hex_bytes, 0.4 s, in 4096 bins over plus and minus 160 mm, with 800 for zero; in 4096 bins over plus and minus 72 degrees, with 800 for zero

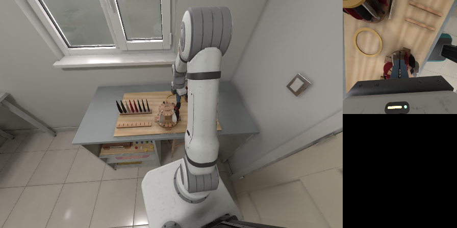R 47 581 577, 2 100 1, 44 0 -90, 2. Base. Head -20 52. Camera 760, 0 78 62, 100 0 0

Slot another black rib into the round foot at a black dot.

7F17FE82A800800800FFF800800800800800
